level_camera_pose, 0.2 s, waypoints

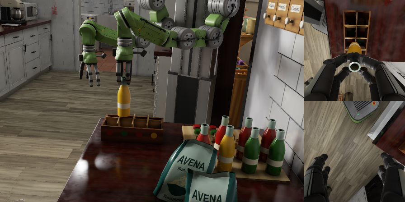R -294 440 1515, 0 100 0, 53 0 -85, 126, tips 18 -74 147, 18 74 147, -18 74 147, -18 -74 147. L -96 357 1243, 1 100 0, -4 0 -100, 0, tips 19 4 144, 18 -5 143, -18 -3 146, -18 6 145. Base. Camera 604, 2 33 94, 100 -6 0
R426610629500600500553500415126t500500500i500500500m500500500r500500500 L476589561501600500496500400000t500500500i500500500m500500500r500500500 B500500500

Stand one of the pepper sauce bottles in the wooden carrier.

L468589565500600500496500400000t500473481i500537471m500543463r500458466
